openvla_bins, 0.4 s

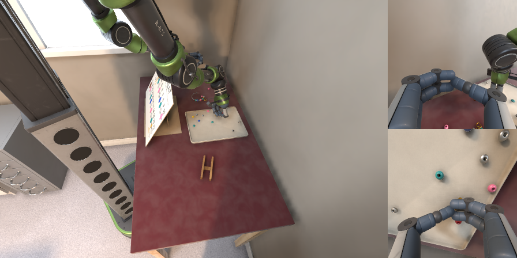R 141 -73 998, 0 66 75, -53 -64 56, 0, tips 0 -5 128, 12 5 130, -12 5 130. L 51 -371 988, 97 18 -18, -24 85 -46, 0, tips 0 5 129, 12 -4 130, -12 -4 130. Base. Camera 732, 2 -64 -77

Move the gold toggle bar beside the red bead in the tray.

128 132 132 128 128 129 0 128 128 128 128 128 128 128 128 128 128 128 128 128 128 128 0 128 128 128 128 128 128 128 128 128 128 128 128
